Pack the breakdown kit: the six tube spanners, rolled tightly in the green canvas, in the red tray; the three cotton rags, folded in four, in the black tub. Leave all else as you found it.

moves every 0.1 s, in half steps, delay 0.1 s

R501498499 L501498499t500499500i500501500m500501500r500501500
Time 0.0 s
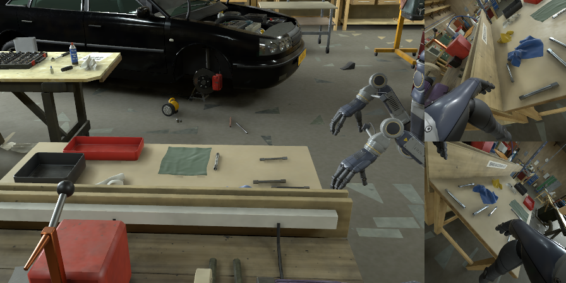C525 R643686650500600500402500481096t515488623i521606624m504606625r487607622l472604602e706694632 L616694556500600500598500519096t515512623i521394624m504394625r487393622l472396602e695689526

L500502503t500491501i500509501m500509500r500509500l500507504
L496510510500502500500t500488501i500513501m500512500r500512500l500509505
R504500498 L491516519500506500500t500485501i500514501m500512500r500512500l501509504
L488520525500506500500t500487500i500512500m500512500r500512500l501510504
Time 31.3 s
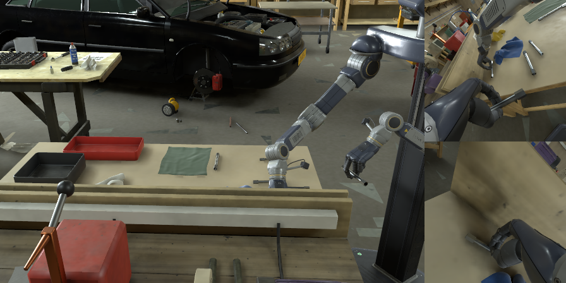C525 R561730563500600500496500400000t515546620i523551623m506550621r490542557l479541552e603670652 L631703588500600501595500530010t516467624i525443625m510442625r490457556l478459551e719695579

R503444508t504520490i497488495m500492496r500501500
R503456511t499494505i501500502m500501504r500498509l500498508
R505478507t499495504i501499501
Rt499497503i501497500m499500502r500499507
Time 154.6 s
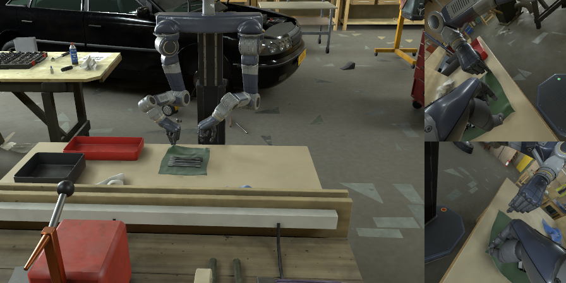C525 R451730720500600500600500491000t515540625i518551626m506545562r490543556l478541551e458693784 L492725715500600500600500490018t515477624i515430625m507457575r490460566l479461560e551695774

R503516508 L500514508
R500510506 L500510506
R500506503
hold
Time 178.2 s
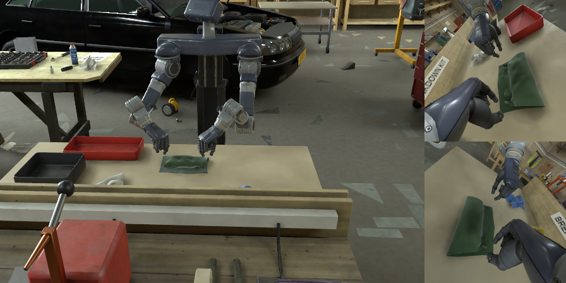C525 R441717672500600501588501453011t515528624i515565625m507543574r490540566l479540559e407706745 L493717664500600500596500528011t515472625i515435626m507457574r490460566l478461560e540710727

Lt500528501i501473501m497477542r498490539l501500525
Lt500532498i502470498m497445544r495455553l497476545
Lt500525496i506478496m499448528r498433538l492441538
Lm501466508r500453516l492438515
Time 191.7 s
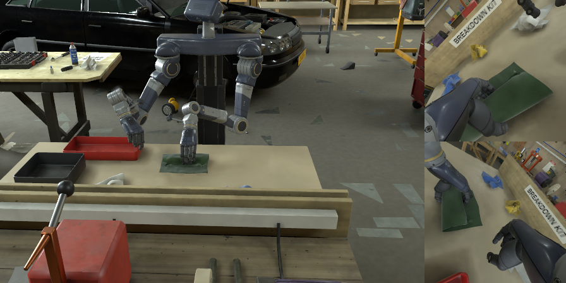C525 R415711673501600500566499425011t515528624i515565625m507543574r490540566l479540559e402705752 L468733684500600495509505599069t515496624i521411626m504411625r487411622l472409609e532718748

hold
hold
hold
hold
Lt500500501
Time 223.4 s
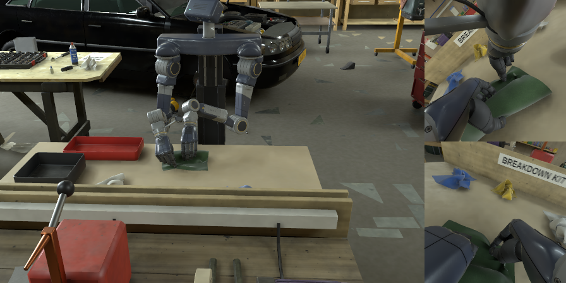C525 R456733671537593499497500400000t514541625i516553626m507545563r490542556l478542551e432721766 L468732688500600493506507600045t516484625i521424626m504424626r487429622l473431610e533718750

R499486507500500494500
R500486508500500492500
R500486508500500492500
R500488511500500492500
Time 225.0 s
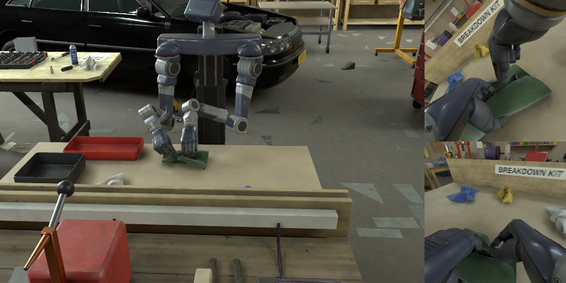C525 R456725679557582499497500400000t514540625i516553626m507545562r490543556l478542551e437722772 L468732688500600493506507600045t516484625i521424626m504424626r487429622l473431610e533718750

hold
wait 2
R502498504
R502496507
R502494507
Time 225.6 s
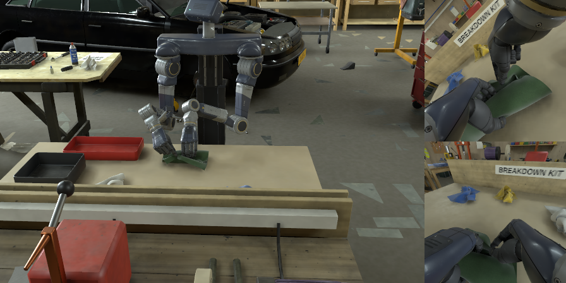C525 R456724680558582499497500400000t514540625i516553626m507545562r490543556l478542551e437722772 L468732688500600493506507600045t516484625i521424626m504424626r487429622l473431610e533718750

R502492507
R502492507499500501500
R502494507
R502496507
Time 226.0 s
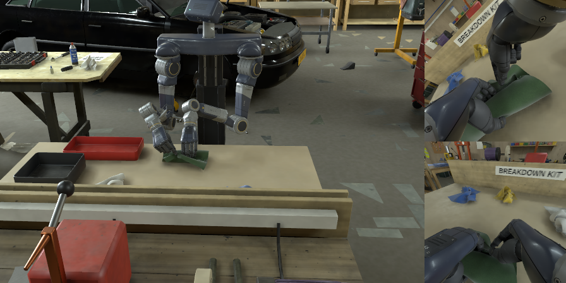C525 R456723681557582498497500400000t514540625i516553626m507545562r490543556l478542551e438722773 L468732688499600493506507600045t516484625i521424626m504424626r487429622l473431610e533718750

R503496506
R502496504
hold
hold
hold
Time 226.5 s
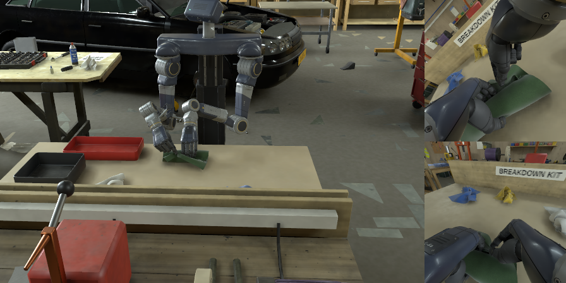C525 R456723681557582498497500400000t514540625i516553626m507545562r490543556l478542551e438722773 L468732688499600493506507600045t516484625i521424626m504424626r487429622l473431610e533718750

L501502501494500500500t500490500i499505500m500502500r500499500l499497500
L501500501489500500500t499505502i500491502m500489502r500485502l499484500
L501498501480500501500t500520500i500478501m500476501r501475502l499473496
L501492501472498501500t500527497i500473498m500472499r501470499l500475494
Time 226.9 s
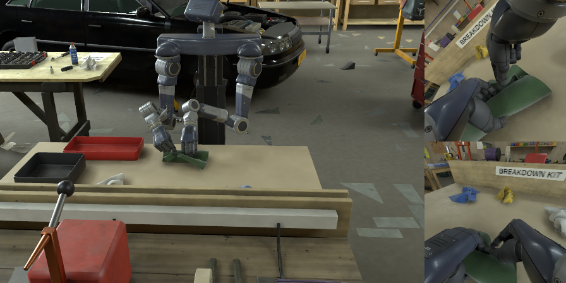C525 R456723681557582498497500400000t514540625i516553626m507545562r490543556l478542551e438722773 L468732688500599487506513599053t515487626i521419627m504419627r487420624l471420610e535719752

L500488503468500503500i500479496m500480498r500480498l501484494
L500488503468500503500i500484495m501489498r500489498
L502488504468500503500i500488495m501496499r500496499
L500488506468500503500t500501500m500499500l500499500
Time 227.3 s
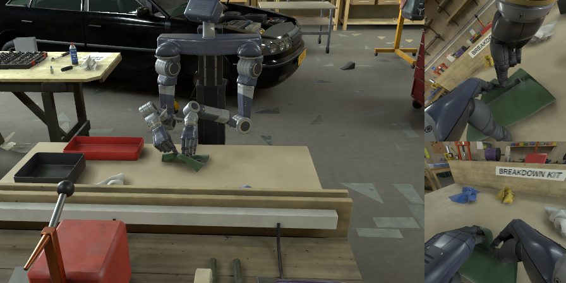C525 R456723681557582498497500400000t514540625i516553626m507545562r490543556l478542551e438722773 L468730688498593464506536593096t515512623i521395625m504393625r487394622l472399604e540721757

L502488504470500503500i499493497m500501500l500499500
L502490504475500501500l500498499
R502500504 L501492501480500501500i499492497l500498499
L501494499486500501500t500498501
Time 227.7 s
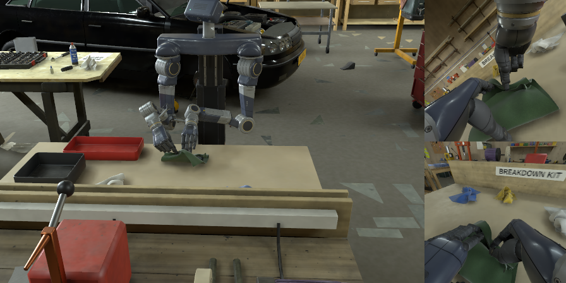C525 R456722681557582498497500400000t514539625i517553626m507545562r490543556l478542551e438722773 L468727688497585447505553584096t515513623i521394624m504394625r488393622l472397603e543722761

R502500507t502518493i503481492 L503496494
Rt503521492i504478491 L504496493
R500502506t503524490i504475489 L502494491501498501500
R502502507t503527488i504472487 L502494489507498501500i499491496
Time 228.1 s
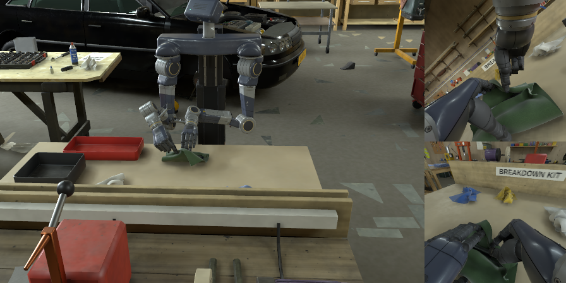C525 R456722682557582498497500400000t514539625i517553626m507545562r490543556l478542551e438722774 L468727687497583444506556583096t515512623i521395624m504394625r488393622l472396602e543722760

R500502508t504530486i506471485 L504494484510498501500
R500500508t504531485i506470484 L502496486516498501500
Rt504528487i506472486 L502500486520498499500
R502500507t504530486i506469484 L502502483523498499500i499493497
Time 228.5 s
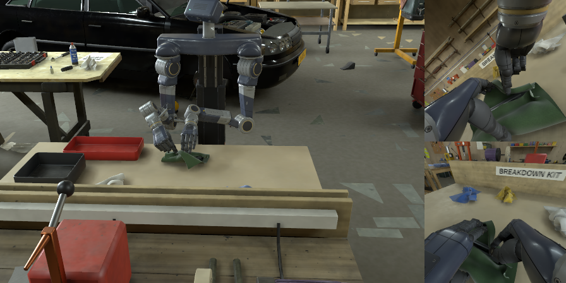C525 R456722683557582498497500400000t514540625i516553626m507545562r490543556l478542551e439722775 L468727685497588453506548588096t515512623i521394624m504394625r488393622l472396602e540721757

L502504483525498499500t500501500i499494497
Rt504527488i506471486 L501508487525500499500i500499499
Rt503520492i504479491 L501508493525500499500t500499500i500503501
Rt502515495i503484494 L503508494524500500500i500505503
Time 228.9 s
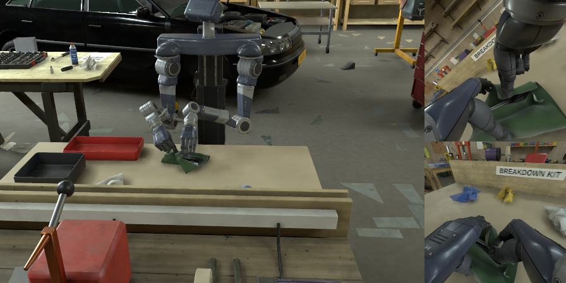C525 R456723684557582498497500400000t514540625i516553626m507545562r490543556l478542551e440722775 L468729683499595469506531595096t515513623i520390621m504394625r488393622l472396602e536720752

L501508496520500499500i501504503
L500506497514500499500
L500502500508500500500
hold
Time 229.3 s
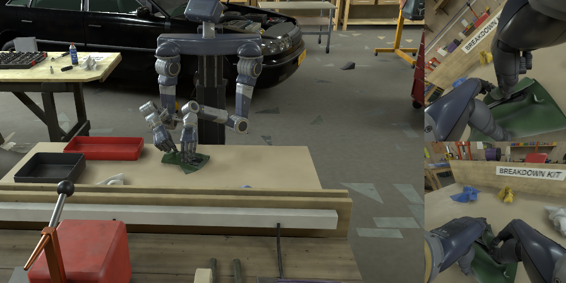C525 R456723684557582498497500400000t515540625i519553626m507545562r490543556l478542551e440722775 L468730682499598482506518598096t515513623i521395625m504394625r488393622l472396602e533718750

hold
Lt500499500
hold
Lt500498500
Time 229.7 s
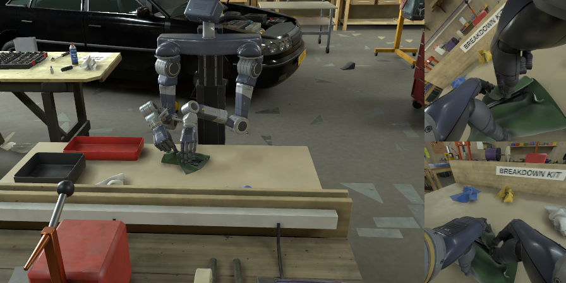C525 R456723684557582498497500400000t514541625i519553626m507545562r490543556l478542551e440722775 L468730682499599483506517598096t515512623i521396625m504394625r488393622l472396602e533718750

hold
Lt501498500
Lt501498501
Lt501497501
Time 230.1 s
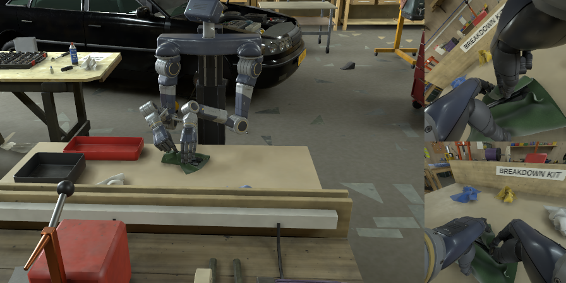C525 R456723684557582498497500400000t514541625i519553626m507545562r490543556l478542551e440722775 L468730682499599483506517598096t515511622i521396625m504394625r488393622l472396602e533718750

hold
hold
hold
hold
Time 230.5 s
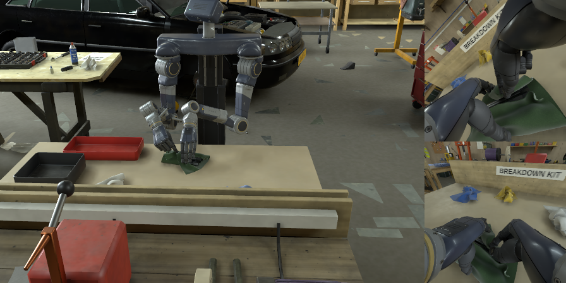C525 R456723684557582498497500400000t514541625i519553626m507545562r490543556l478542551e440722775 L468730682499599483506517598096t516510623i521396625m504394625r488393622l472396602e533718750

hold
hold
hold
hold
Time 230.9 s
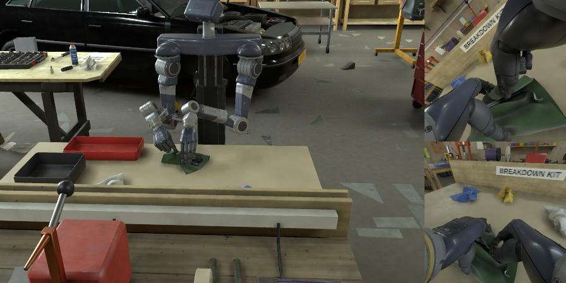C525 R456723684557582498497500400000t514541625i519553626m507545562r490543556l478542551e440722775 L468730682499599483506517598096t516509623i521396625m504394625r488393622l472396602e533718750

hold
hold
hold
hold
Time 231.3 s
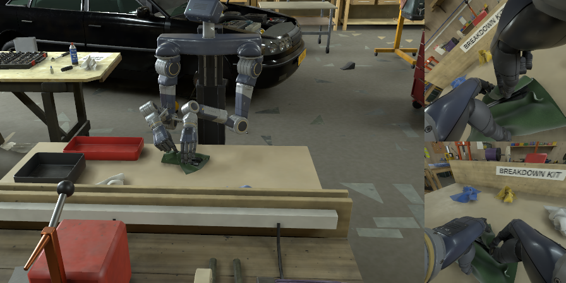C525 R456723684557582498497500400000t514541625i519553626m507545562r490543556l478542551e440722775 L468730682499599483506517598096t516509623i521396625m504394625r488393622l472396602e533718750

hold
hold
hold
hold
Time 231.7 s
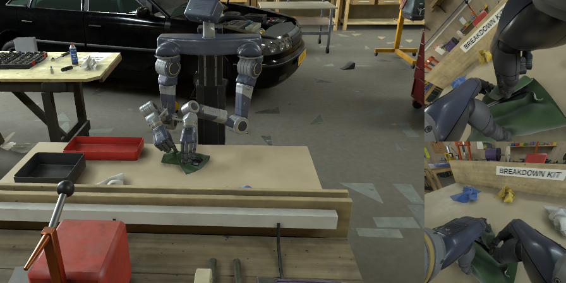C525 R456723684557582498497500400000t514541625i519553626m507545562r490543556l478542551e440722775 L468730682499599483506517598096t516509623i521396625m504394625r488393622l472396602e533718750

hold
hold
hold
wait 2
Lt500499500
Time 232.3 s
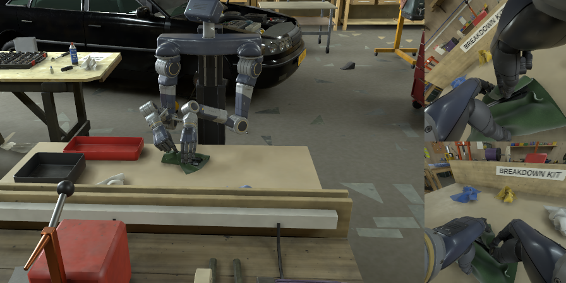C525 R456723684557582498497500400000t514541625i519553626m507545562r490543556l478542551e440722775 L468730682499599483506517598096t516509623i521396625m504394625r488393622l472396602e533718750

hold
hold
hold
hold
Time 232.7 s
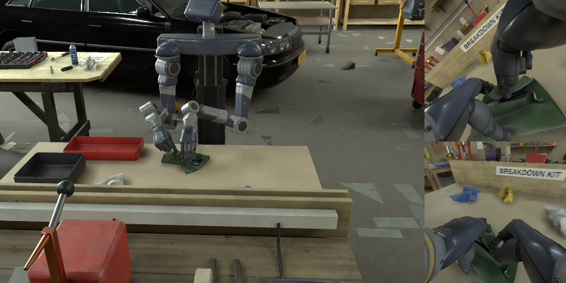C525 R456723684557582498497500400000t514541625i519553626m507545562r490543556l478542551e440722775 L468730682499599483506517598096t515509623i521396625m504394625r488393622l472396602e533718750

hold
hold
hold
hold
hold
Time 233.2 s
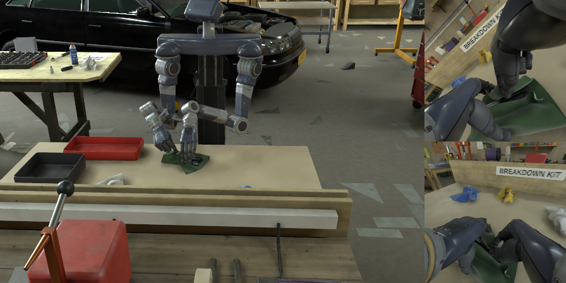C525 R456723684557582498497500400000t514541625i519553626m507545562r490543556l478542551e440722775 L468730682499599483506517598096t515509623i521396625m504394625r488393622l472396602e533718750

hold
hold
hold
hold
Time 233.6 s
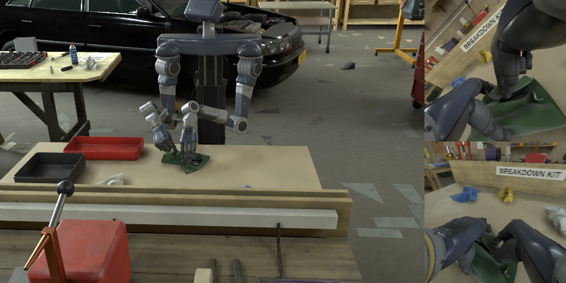C525 R456723684557582498497500400000t514541625i519553626m507545562r490543556l478542551e440722775 L468730682499599483506517598096t515509623i521396625m504394625r488393622l472396602e533718750

hold
hold
hold
R500500500 L501492501
R501500499 L503482503
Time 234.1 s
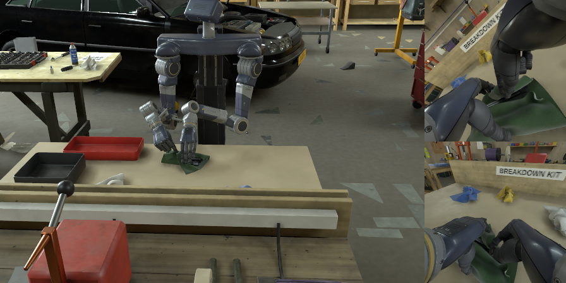C525 R456723684557582498497500400000t514541625i519553626m507545562r490543556l478542551e440722775 L468730682499599483506517598096t515509623i521396625m504394625r488393622l472396602e533718749

R500500497 L503474503503500500500t500501500
R501500496 L506470503t500503500
R501500493 L510470501503502500500
R500502492500500503500 L514472502503504500500t500502500
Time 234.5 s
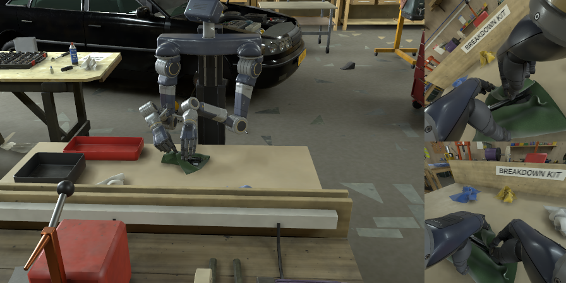C525 R456723682557582498497500400000t514541625i519552626m507545562r490543556l478542551e439722774 L468725682499599485506515599096t515511623i521396625m504394625r488393622l472396602e531717747

R501502493500502506500 L521476501504508498500
R501502493500502506500 L525480499506512500500
R501502493500502506500 L528484499506512500500
R501502493500504506500 L528486499504512498500
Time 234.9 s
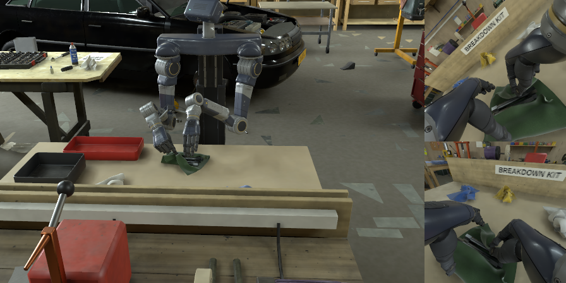C525 R456724680554584498497500400000t514541625i519552626m507545562r490543556l478542551e437722773 L473720682499599488513512598096t515512623i521396625m504394625r488393622l472396602e533718747

R501502493499504507500 L530484497504512498500
R500502492499502507500 L530484497504512498500
R500504492500502506500 L528486499504512498500
R500504492500502506500 L528486499507512498500
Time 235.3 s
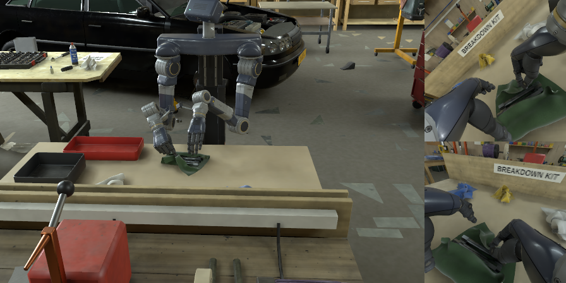C525 R455725678550586497494500400000t514541625i519552626m507545562r490543556l478542551e436722771 L479717681499600492522508597096t515512623i521396625m504394625r488393622l472396602e534718747

R502504491500502506500 L528484499506512500500
R501504490500502506500 L530484497504512498500
R500502492499502507500 L530486497504512498500
R501502493500504508500 L527486498504512498500
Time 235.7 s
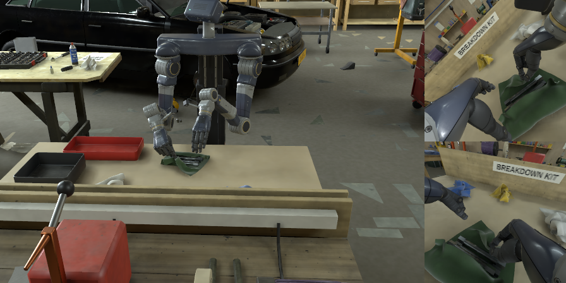C525 R455726676547588497493500400000t514541625i519552626m507545562r490543556l478542551e435722770 L485714681500600496531504595096t515512623i521396625m504394625r488393622l472396602e536718745

R501504493502504507500 L528486499506512500500
R500506492502502507500 L530488497506514500500
R499510486500504511500 L531492496503516500500
R498514482501506517500 L531494496500518500500
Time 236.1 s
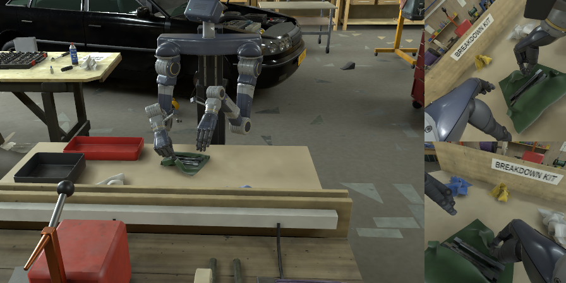C525 R455727673541591496490500400000t514541625i519552626m507545562r490543556l478542551e433721768 L491712680500600499541501591096t515512623i521396625m504394625r488393622l472396602e537717743

R498516482501506520500 L531498496500518500500
R499514483502504518500 L527498498500518500500
R498510487501504514500 L520498496500514500500
R498506493500504508500 L513498498500508500500
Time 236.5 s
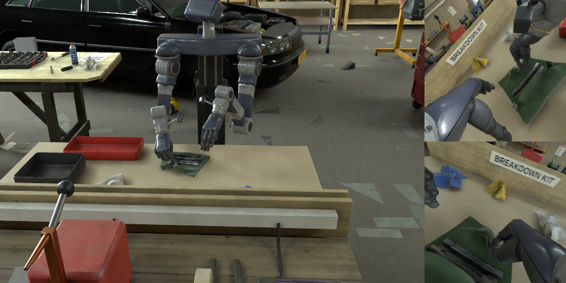C525 R454731669528596496487500401000t514541625i519552626m507545562r490543556l478542551e432721764 L497711679500600500553501585096t515512623i521396625m504394625r488393622l472396602e539717743

hold
R501500501
L501500501
hold
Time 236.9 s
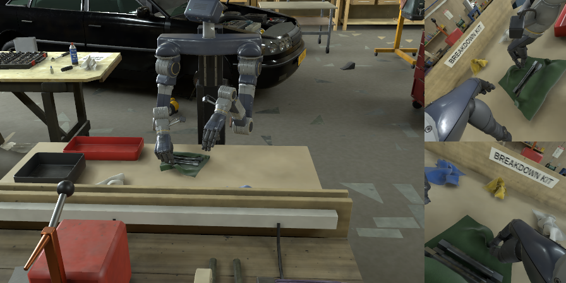C525 R453732668526596496485500401000t513541625i519552626m507545562r490543556l478542551e432721764 L498711678500600500555500584096t515512623i521396625m504394625r488393622l472396602e539717743

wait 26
R499500499500500503500
R498500496
R498500493502502504500
R498500490500504506500
